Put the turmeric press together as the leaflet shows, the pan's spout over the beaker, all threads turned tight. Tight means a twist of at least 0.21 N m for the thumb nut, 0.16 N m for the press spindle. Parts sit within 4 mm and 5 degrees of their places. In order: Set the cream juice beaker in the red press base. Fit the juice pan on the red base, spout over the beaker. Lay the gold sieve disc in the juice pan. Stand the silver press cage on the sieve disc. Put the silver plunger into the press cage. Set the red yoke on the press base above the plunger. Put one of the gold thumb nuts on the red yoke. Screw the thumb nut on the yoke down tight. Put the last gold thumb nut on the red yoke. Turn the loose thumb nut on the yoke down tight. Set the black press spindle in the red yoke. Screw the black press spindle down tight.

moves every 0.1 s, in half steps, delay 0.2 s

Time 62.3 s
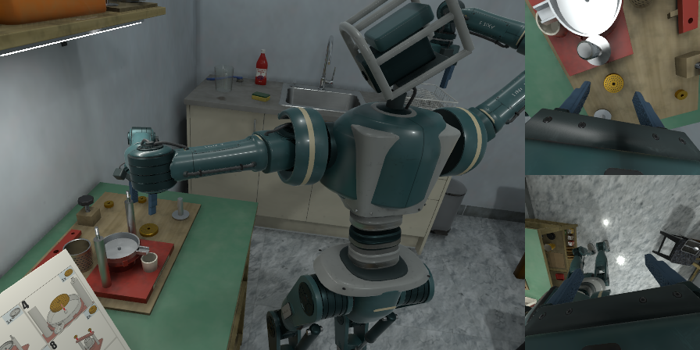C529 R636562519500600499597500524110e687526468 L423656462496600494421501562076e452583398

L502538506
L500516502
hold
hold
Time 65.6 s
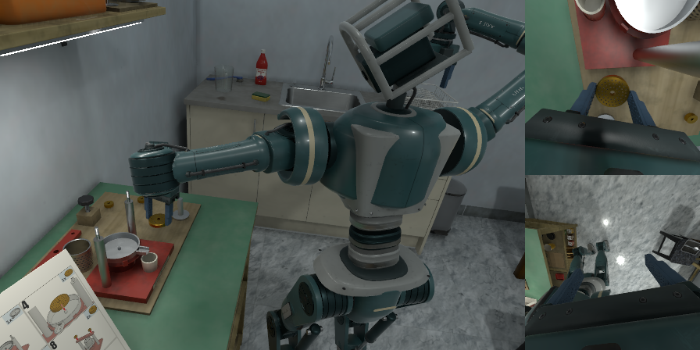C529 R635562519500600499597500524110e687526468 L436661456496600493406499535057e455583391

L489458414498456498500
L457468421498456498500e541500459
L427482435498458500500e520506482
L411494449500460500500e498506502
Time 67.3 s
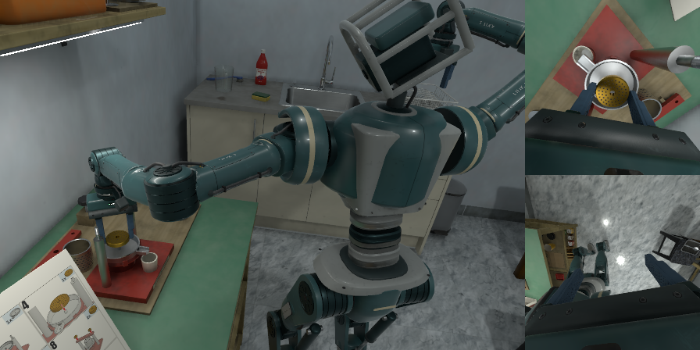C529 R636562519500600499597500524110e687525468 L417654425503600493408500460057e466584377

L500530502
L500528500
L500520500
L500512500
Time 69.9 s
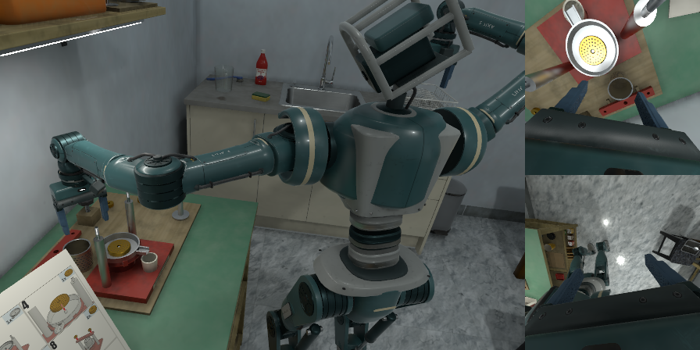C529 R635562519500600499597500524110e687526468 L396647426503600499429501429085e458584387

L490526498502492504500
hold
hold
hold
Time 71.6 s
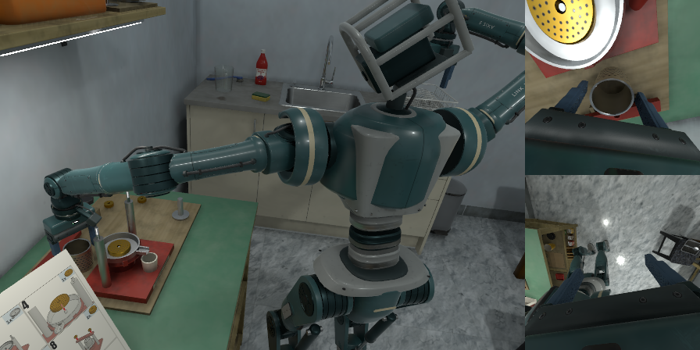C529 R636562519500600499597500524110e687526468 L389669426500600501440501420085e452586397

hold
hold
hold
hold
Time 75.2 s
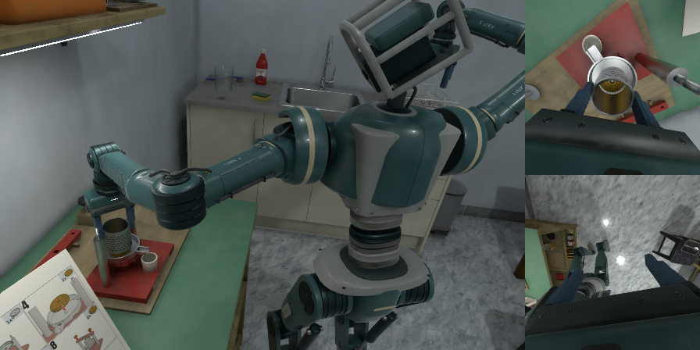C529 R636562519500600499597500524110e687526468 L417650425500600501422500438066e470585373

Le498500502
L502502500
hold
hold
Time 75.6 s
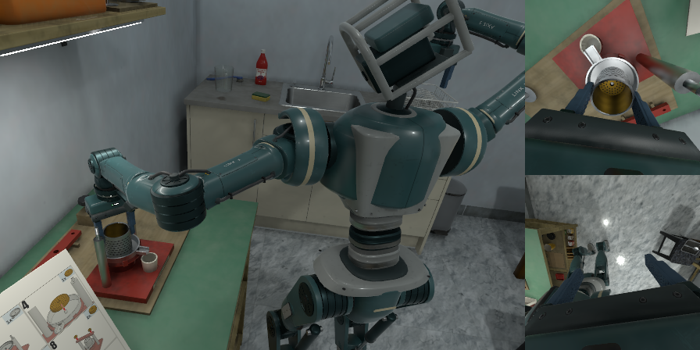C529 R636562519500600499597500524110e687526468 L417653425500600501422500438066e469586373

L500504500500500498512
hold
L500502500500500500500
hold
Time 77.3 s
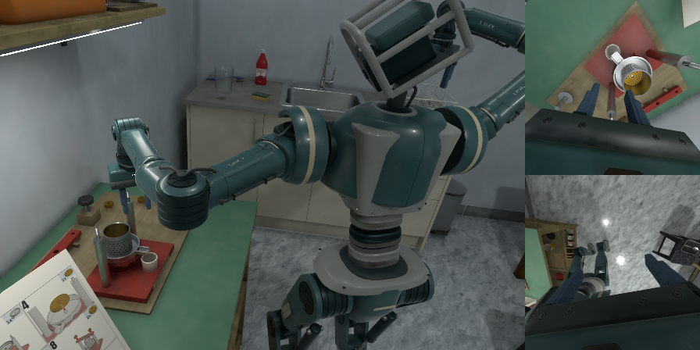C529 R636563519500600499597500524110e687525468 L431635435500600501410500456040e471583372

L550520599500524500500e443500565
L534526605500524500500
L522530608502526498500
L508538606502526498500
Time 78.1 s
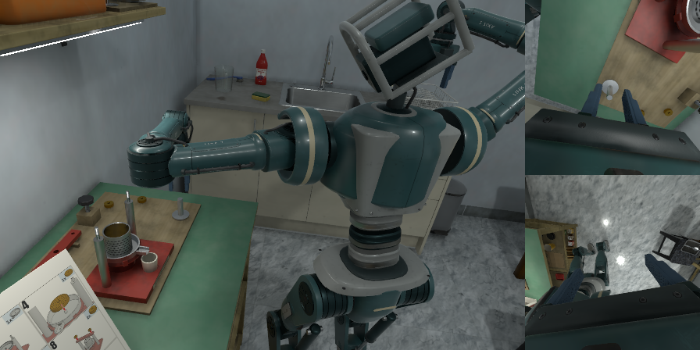C529 R636562519500600499597500524110e687526468 L447645476501600500400501493036e450582402

L490532528502516502500
L494518510502508502500
hold
L498500500500500500500
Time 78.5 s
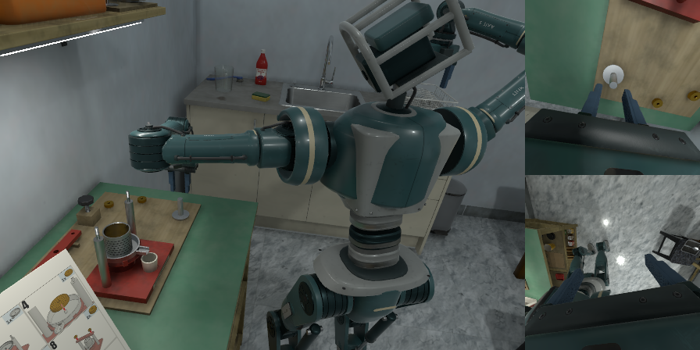C529 R636562519500600499597500524110e687526468 L445654488501600500400501510036e446583416

hold
L500500500
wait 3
L500506500
L500514500
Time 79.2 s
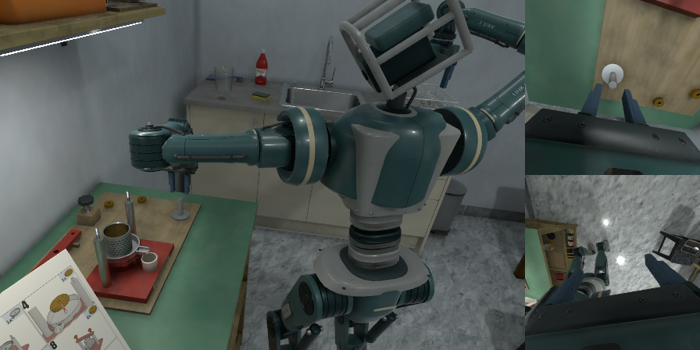C529 R636562519500600499597500524110e687526468 L445655489500600500401500511036e446583416

L500526500
L498536498
L500538498
L500536498
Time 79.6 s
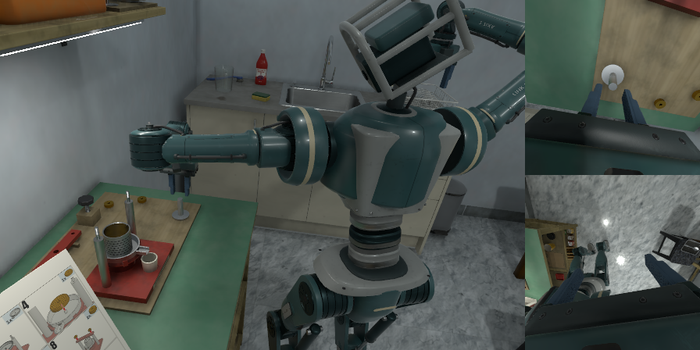C529 R636562519500600499597500524110e687526468 L445658489500600500401500511036e446583417

L500526500
L500516500
L500508500
hold
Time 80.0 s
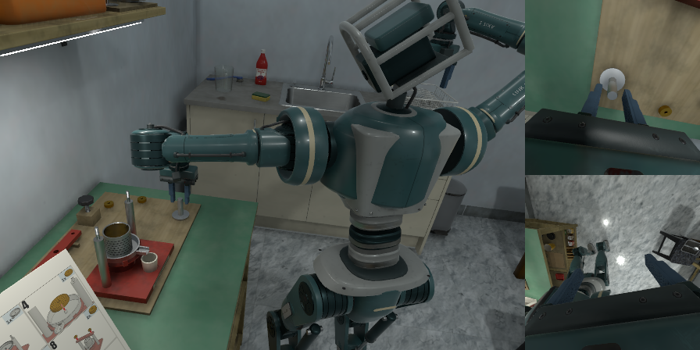C529 R636562519500600499597500524110e687526468 L444665489500600500401500511036e446584419

hold
L500500500500500500473
hold
hold
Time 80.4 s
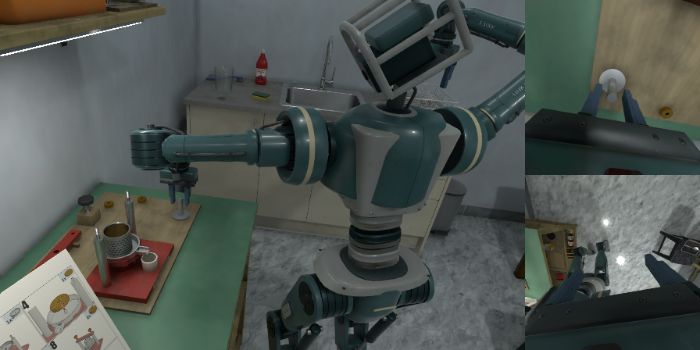C529 R636562519500600499597500524110e687526468 L444666489500600500401500511036e446584419

hold
hold
hold
hold
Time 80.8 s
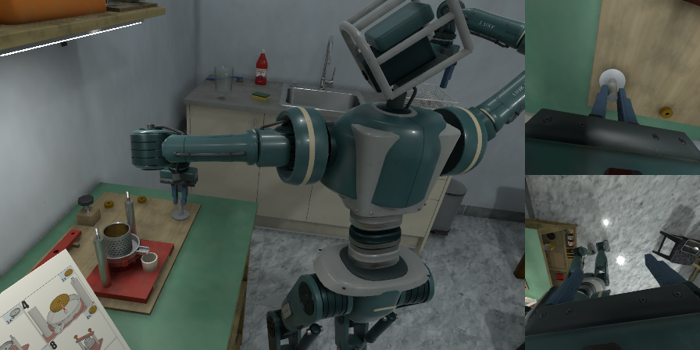C529 R636562519500600499597500524110e687526468 L444666489500600500401500511017e446584419

hold
L500490500
L502478498500498500500
L504456488500490500500
L508438472500484500500
L511426450500478500500
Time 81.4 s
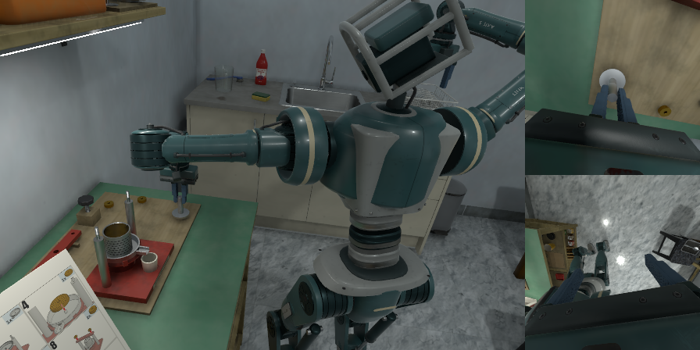C529 R636562519500600499597500524110e687526468 L445663488500600500400500510017e446584418

L513424430500474500500e523496416
Re498502500 L511430416500474500500e535504405
L507436410500476498500e542506403
L499440406500476498500e549504407
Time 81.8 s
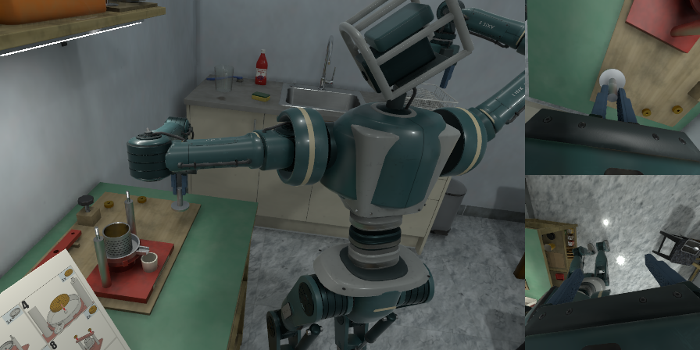C529 R636563519500600499597500524110e687526468 L447648476500600501400500493017e449582405

L488444404498476500500e553506415
L476448404498478500500
L465452407498478498500
L449456411498478500500
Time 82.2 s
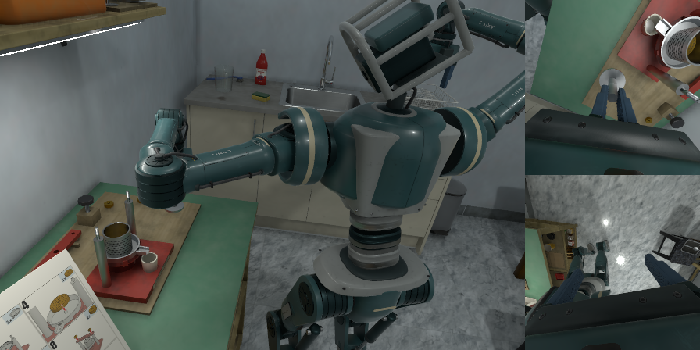C529 R636562519500600499597500524110e687526468 L446636457500600501403500476017e459583385

L439460415500476500500e535502465
L429470421500474500500e526488474
L421480429500474500500e516476486
L419496441498472502500
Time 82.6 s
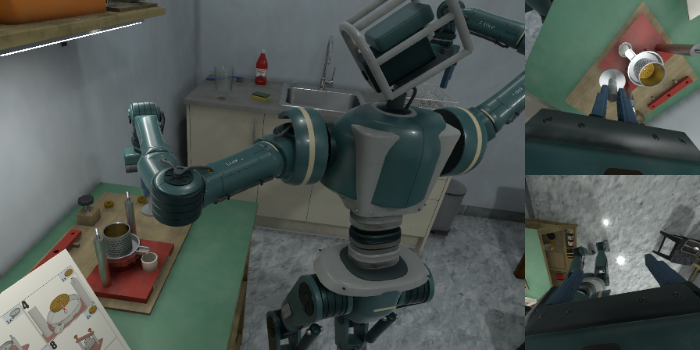C529 R636563519500600499597500524110e687526468 L435627438501600501408501460017e469583374

L427510453498470502500
L450518471498474500500
L470516484500482500500
L488510494
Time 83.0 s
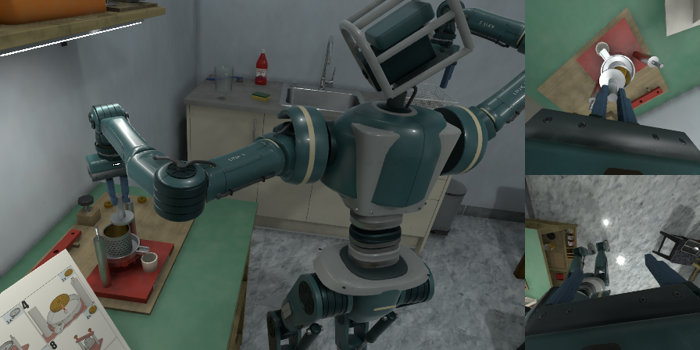C529 R636563519500600499597500524110e687525468 L419627427501600500418501442017e470580372

hold
hold
hold
hold
L500504500
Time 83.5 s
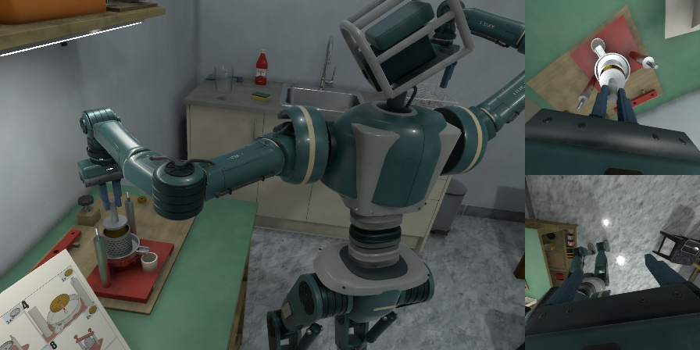C529 R636562519500600499597500524110e687525468 L417629425501600501422501438017e470580373

L500510500
L500518500
L500526500
L500532500e500508500
L500534500e498512500
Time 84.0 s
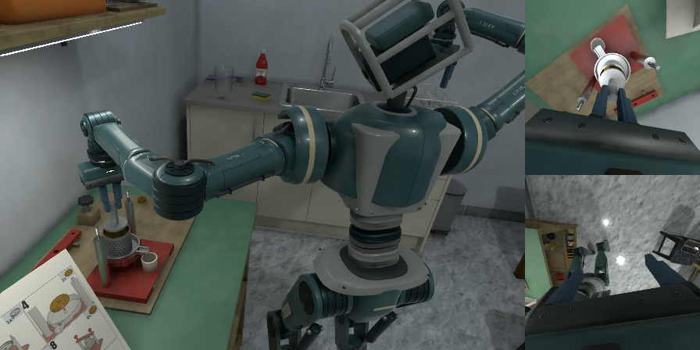C529 R636562519500600499597500524110e687525468 L417631425501600501422501438017e470580373

L500534500
L502534500
L502536500
L500534500
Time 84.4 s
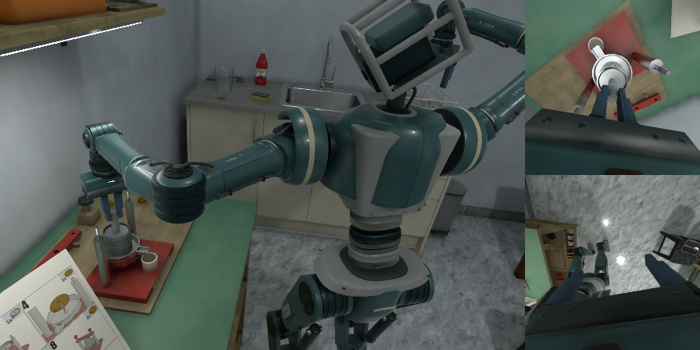C529 R636562519500600499597500524110e687526468 L417638425501600500422501438017e470581373

L500530500
L500524500
L500516500
L500510500
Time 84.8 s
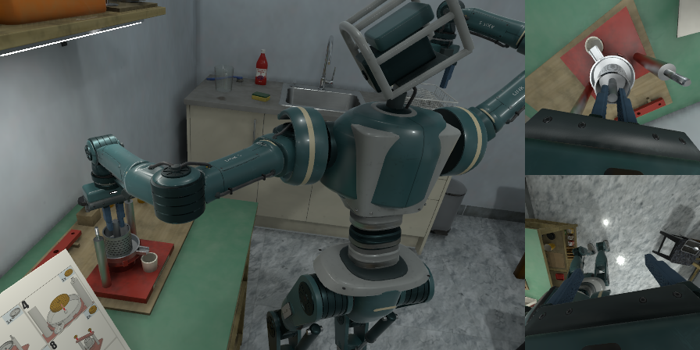C529 R636562519500600499597500524110e687526468 L417645425501600501422501438017e469582373

hold
hold
hold
L500504500500500500513
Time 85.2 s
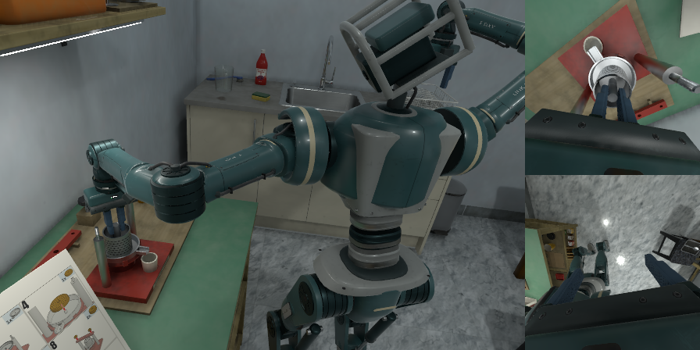C529 R636563519500600499597500524110e687526468 L417647425500600501422501438017e469582373

hold
hold
hold
hold
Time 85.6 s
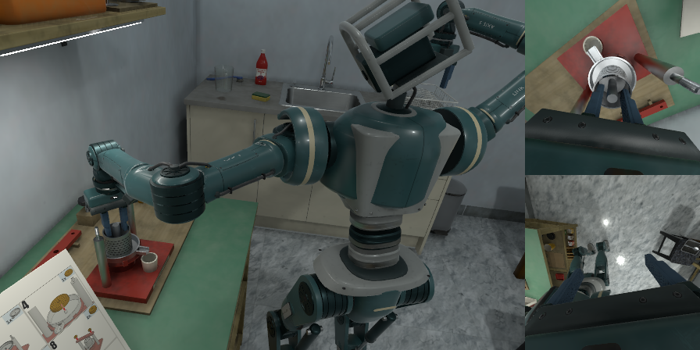C529 R635562519500600499597500524110e687526468 L417648425500600500422501438030e469582373

hold
L500492500e500504500
L498482500e500504500
L494460502500502500500e498496500
L486442502498506500518e492492504
L464442505498512502500e480494516
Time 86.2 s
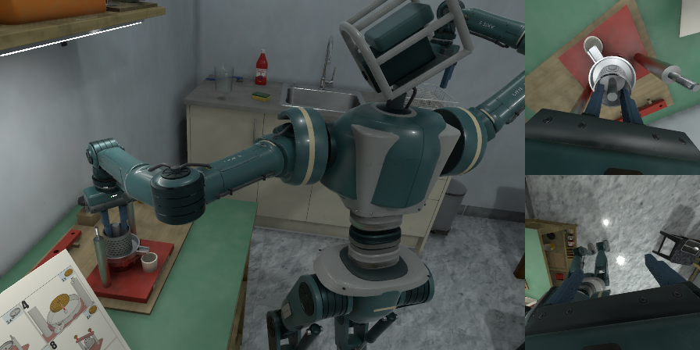C529 R636562519500600499597500524110e687526468 L417646425500600501422501438030e469582373

L438460507498520504500
L412494509496528506500
L400526510494532506500
L396548512496534508500
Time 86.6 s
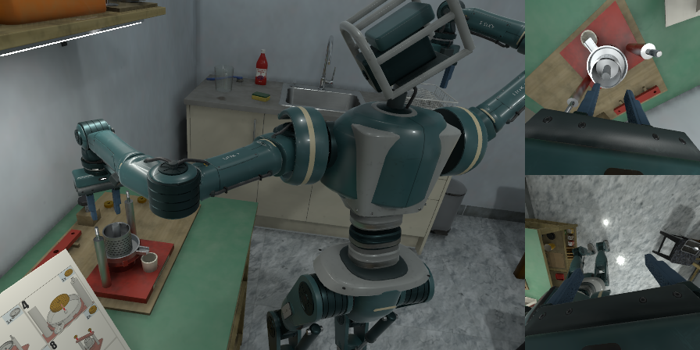C529 R636562519500600499597500524110e687526468 L410635426499600500417499445048e466581377

L400560510496536508500e453512569
L406572510498538510500
L414578509498542510500
L426582509498546512500
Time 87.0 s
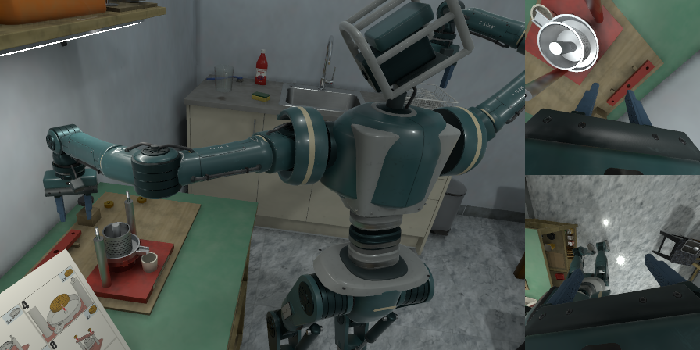C529 R636563519500600499597500524110e687526468 L389643429494600498406494467048e455581391

L440582507498548514500
L460564503500540512500
L478542500500528510500
L490520498500514506500
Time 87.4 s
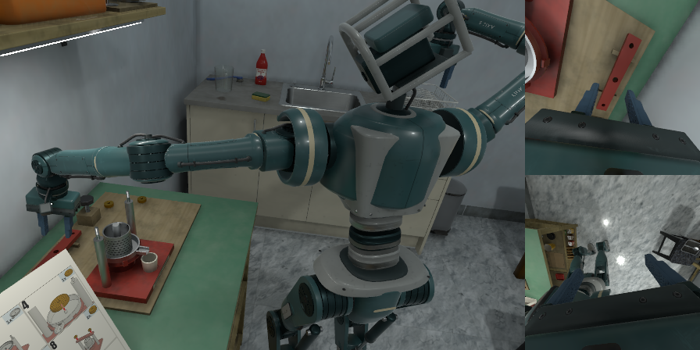C529 R636562519500600499597500524110e687526468 L373660431487599500401487498048e448584407

hold
hold
hold
hold
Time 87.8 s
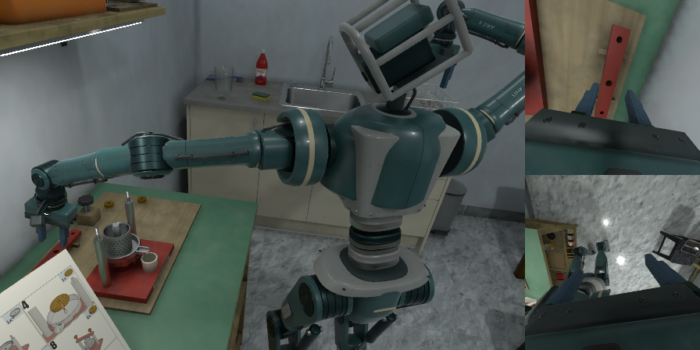C529 R636562519500600499597500524110e687526468 L370666431483598502402482511048e447585411

hold
L500508500
L500516498
L502526498
L502534500
L502540502
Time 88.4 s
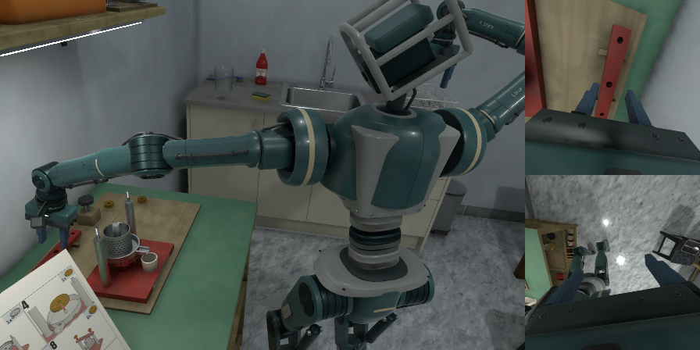C529 R636562519500600499597500524110e687526468 L370667431482598502402482511048e447585412

L500538500
L500530500
L500518500500500498500
L500508500
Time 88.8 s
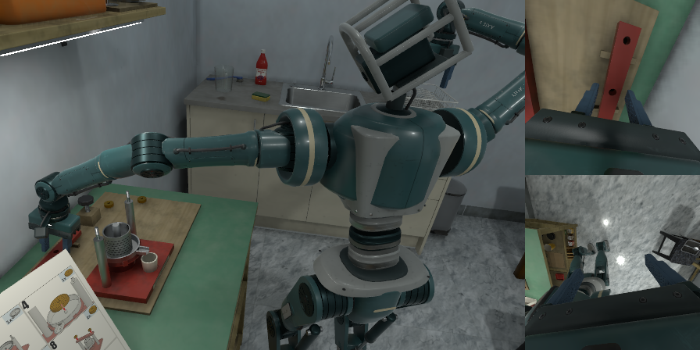C529 R636562519500600499597500524110e687526468 L371675431482598502402482510048e446587417

hold
hold
L500500500500500500472
hold
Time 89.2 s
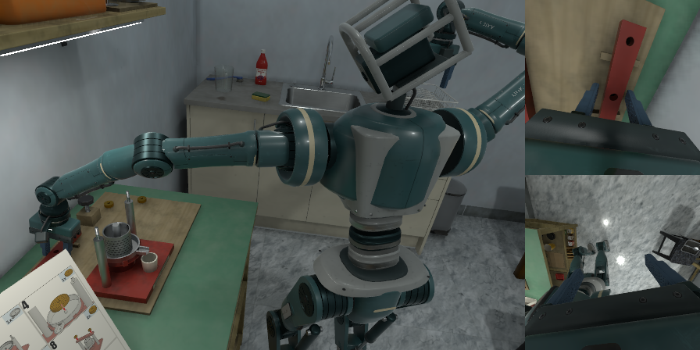C529 R636562519500600499597500524110e687526468 L371677431483599502402483510048e446589420

hold
hold
hold
hold
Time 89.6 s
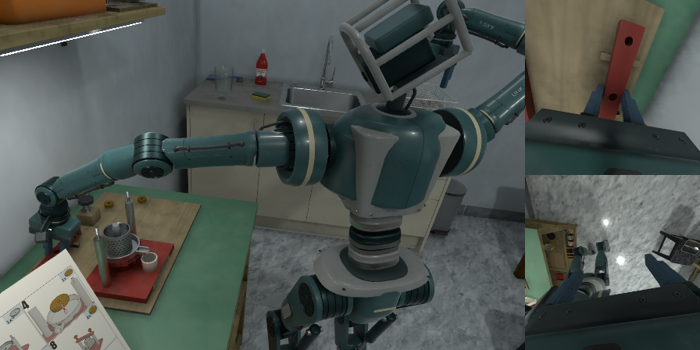C529 R636562519500600499597500524110e687526468 L370677431483599502402483510032e446589420

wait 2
L502490500
L504478500
L510452498
L518426498502500500500
Re500500500 L532408497e528472404
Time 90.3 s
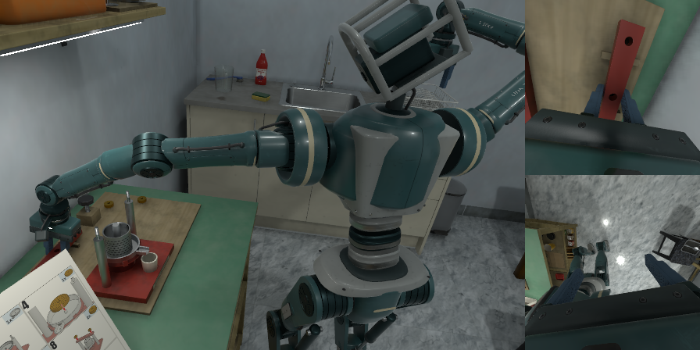C529 R635562519501600499597500524110e687526468 L371676431483599502402483511031e446587418

L546400495e536472403
L558394491
L568398493
L574404491500500500500
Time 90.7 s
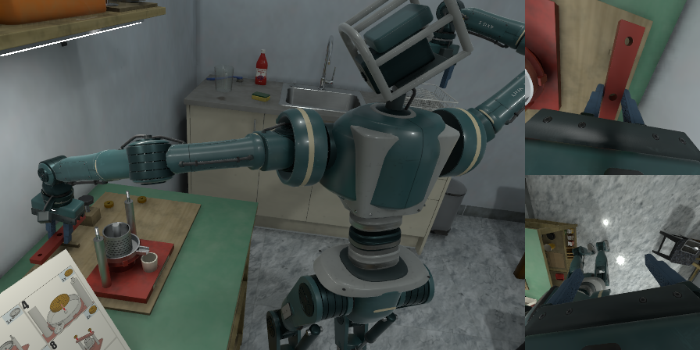C529 R635562519501600499597500524110e687526468 L377659430484599502402483511031e451581399

L578408493
L584412491
L588418491e551480445
L590434491e549488451
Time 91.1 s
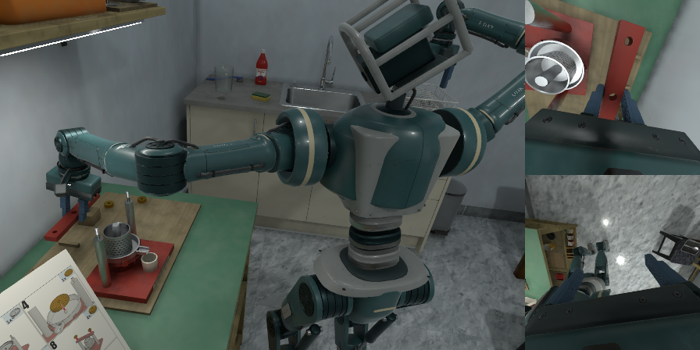C529 R635562519501600499597500524110e687526468 L392639428482598502402482511031e461575382

L588456493
L572482495
L548502497
L526508498
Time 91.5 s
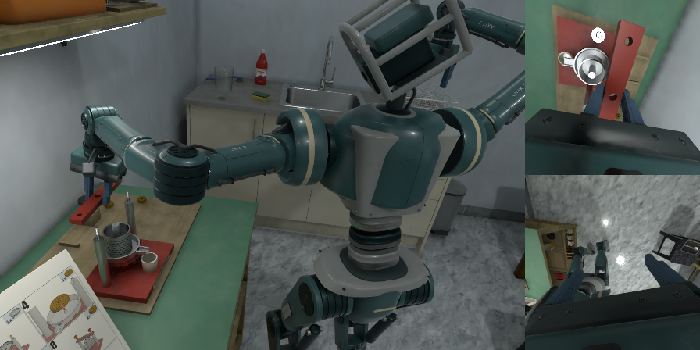C529 R635562519501600499597500524110e687526468 L410625426482598502402482510031e472572371

L510504500
hold
hold
hold
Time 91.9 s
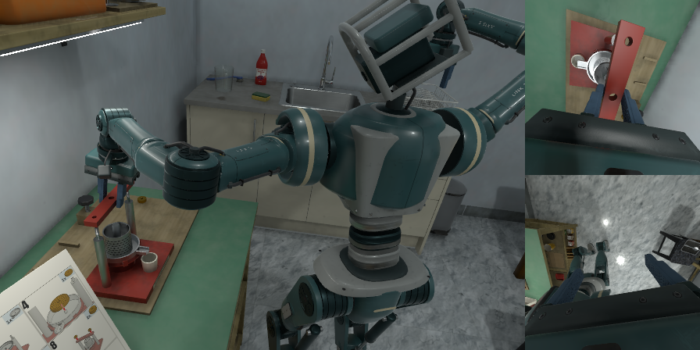C529 R635562519501600499597500524110e687526468 L416626425483599502402483511031e476571369

L502502500
L502508500
L502514500500500498500
L502518500
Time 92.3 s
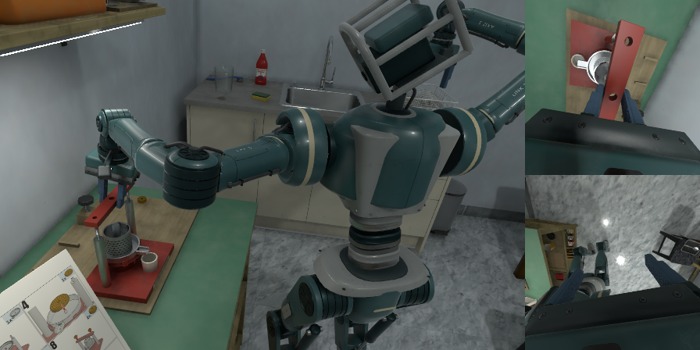C529 R635562519500600499597500524110e687526468 L417627425483599502402483511031e476571369

L500514502
L500506500
L502500500
L502498500
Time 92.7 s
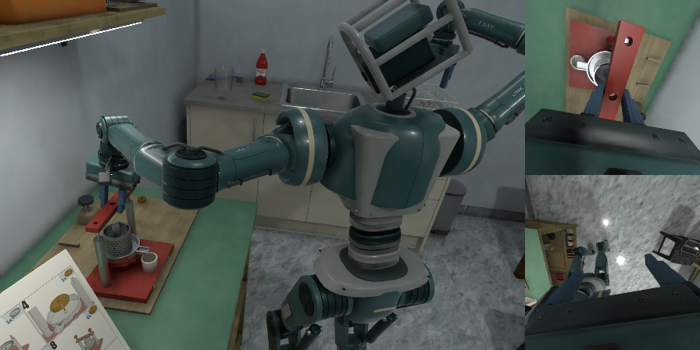C529 R635562519500600499597500524110e687526468 L416631425484599502402484511031e475571369

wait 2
L502502500
L502510500
L500516500
L500518500e498510500
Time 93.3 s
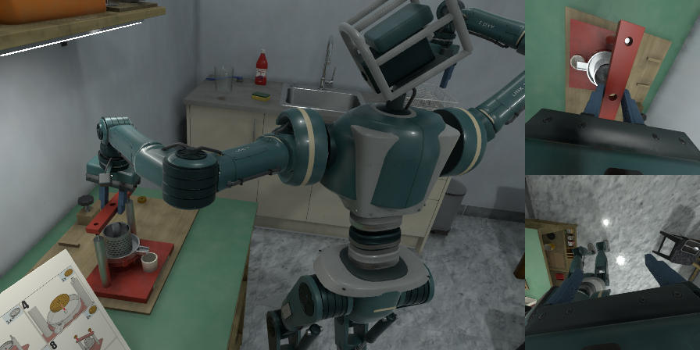C529 R635562519500600499597500524110e687526468 L417631425484599502402484511031e475572369

L500512500
L502506500
hold
hold
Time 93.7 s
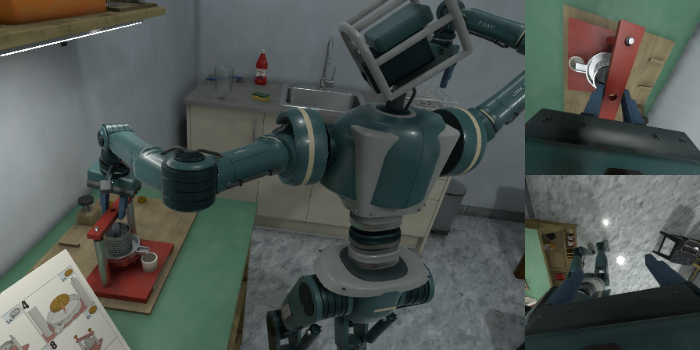C529 R635562519500600499597500524110e687526468 L416635425484599502402484511031e475573369

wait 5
L502500500
L502506500
L502510500
L502508500
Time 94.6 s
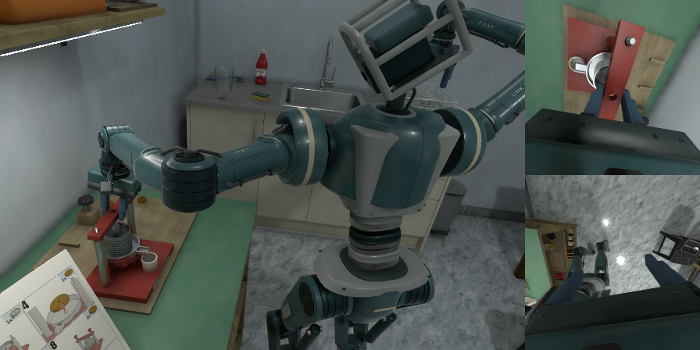C529 R635562519500600499597500524110e687526468 L417636425484599502402484511031e475573369

hold
hold
L500502502502500500514
hold
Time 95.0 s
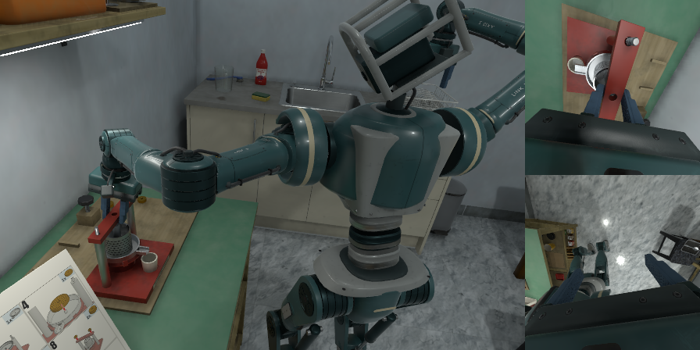C529 R635562519500600499597500524110e687526468 L417638425484599502402484511031e475573369

L500502500500500500500
hold
hold
hold
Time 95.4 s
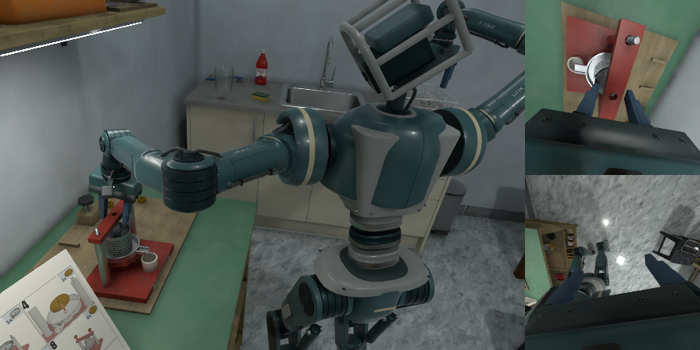C529 R636562519500600499597500524110e687526468 L417638425484599503402484511045e475573369

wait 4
L500492500
L500482500
L498458502500498500500
L494436510502494498503
L484428530504480498500e476496520
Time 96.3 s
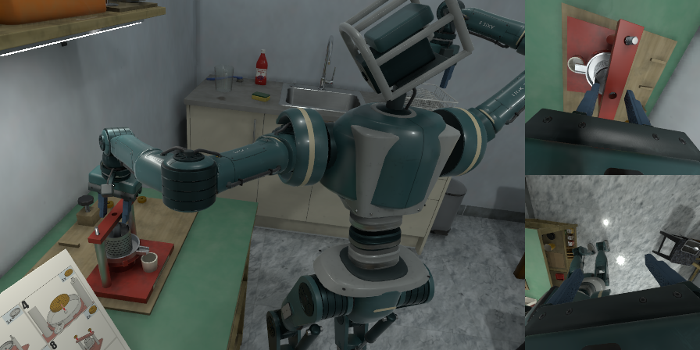C529 R636562519500600499597500524110e687526468 L417637425484599503402484511045e475573369

L475436554506466496500
L463466579508450496500
L456496595512440496500
L452520601514436498500
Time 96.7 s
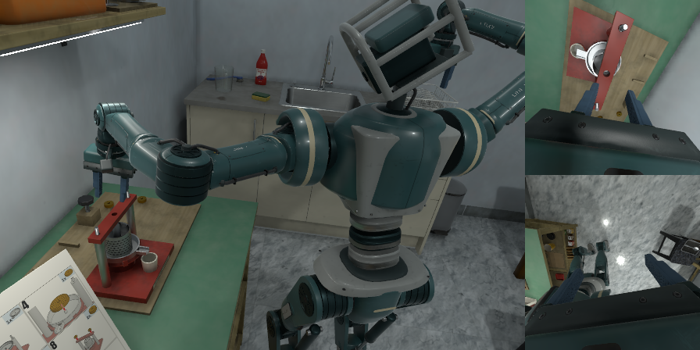C529 R636563519500600499597500524110e687526468 L414623431485599503401485497048e470571373

L452534601514436498500
L452544599514438500500
L452552597512440504500
L452558595512442506500
